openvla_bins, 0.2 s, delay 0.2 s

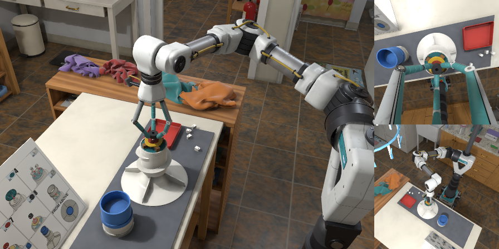R -109 29 1142, -4 77 63, 84 -31 43, 23, tips 0 -18 199, 16 9 199, -15 9 199. Base. Camera 979, 4 -77 -63

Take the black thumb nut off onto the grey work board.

135 140 106 128 128 128 13 128 128 128 128 128 128 128 128 128 128 128 128
